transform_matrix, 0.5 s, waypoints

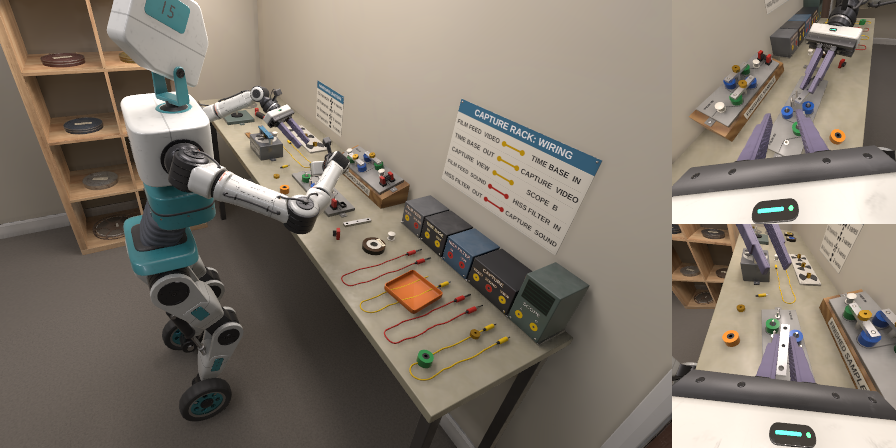R 556 -19 99, 18 80 -58, 98 -22 0, 17. L 551 139 162, 41 -71 -58, -87 -50 0, 45. Base. Camera -90 -1221 818, 43 70 -57, 87 -48 7
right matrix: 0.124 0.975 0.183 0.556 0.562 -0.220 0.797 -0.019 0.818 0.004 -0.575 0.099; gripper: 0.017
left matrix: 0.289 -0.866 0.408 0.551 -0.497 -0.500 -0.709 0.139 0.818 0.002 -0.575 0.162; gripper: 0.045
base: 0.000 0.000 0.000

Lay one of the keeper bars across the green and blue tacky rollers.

right matrix: 0.006 1.000 0.012 0.547 0.574 -0.013 0.818 0.039 0.819 0.002 -0.574 0.086; gripper: 0.000
left matrix: 0.289 -0.866 0.408 0.551 -0.497 -0.500 -0.710 0.139 0.819 0.003 -0.574 0.163
